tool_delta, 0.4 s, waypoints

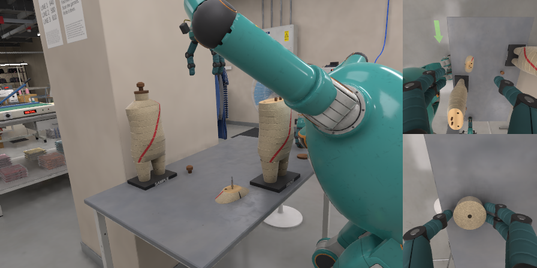R 533 451 1438, 0 100 0, -68 0 -73, 57, tips 0 -41 145, 12 34 147, -12 33 147. L 8 11 841, 0 100 0, -71 0 70, 89, tips 0 54 146, 12 -52 147, -12 -53 147. Base. Camera 1195, -2 24 97, 100 7 0

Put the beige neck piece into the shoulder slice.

R500500502500500500477t500506500i500493500m500495500 L500500500500500500501t500501500i500500500m500500500 B500500500
